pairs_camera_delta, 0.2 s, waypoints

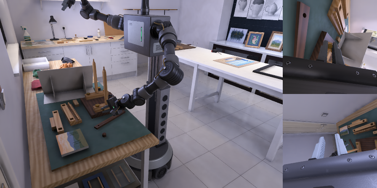R -540 -607 1288, -14 82 -55, -37 47 80, 28. L -247 104 1213, -81 29 50, -40 -91 -12, 13. Base. Camera 736, 1 -90 -43

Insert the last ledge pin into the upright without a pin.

R: position x=+0 y=+0 z=+0 rotation rx=-0.3 ry=+0.5 rz=+0.0 | L: position x=+20 y=-15 z=+20 rotation rx=+28.6 ry=-14.7 rz=-15.8 grip=-13 | base forward=+0 left=+0 turn_left=+0.0
